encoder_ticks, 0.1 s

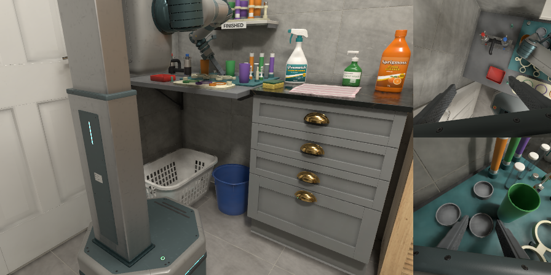R joints 98 -14 -119 55 -98 86 120, 751 51 905, 38 -45 -81, -77 -64 0, 66. L joints 158 28 -127 95 130 -103 70, 497 264 1335, 7 31 -95, 42 -87 -25, 128. Torso joints 665. Base. Camera -654 -836 1093, 76 55 -35, 58 -81 -1
3159,1887,697,2675,932,3031,3416,66,3850,2365,598,3124,3529,873,2841,128,665,0,0,2048

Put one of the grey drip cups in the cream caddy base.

3158,1886,696,2671,933,3031,3413,55,3850,2365,598,3124,3529,873,2841,128,665,0,0,2048
